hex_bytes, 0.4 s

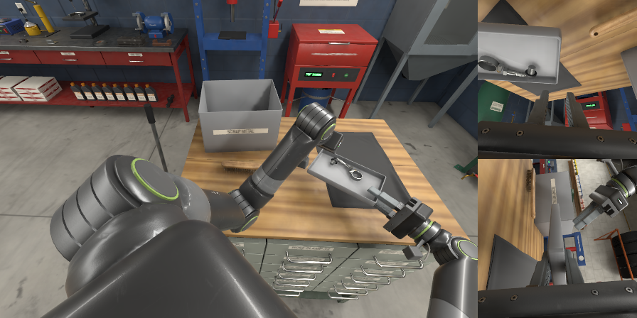R 373 500 335, -60 1 80, 0 -100 1, 20. L 252 435 474, 41 77 49, -77 -1 64, 26. Camera 1618, 0 73 69, 100 0 0

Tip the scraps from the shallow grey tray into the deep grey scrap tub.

7C47E38188077C17E6FEE800800800800800800C2F
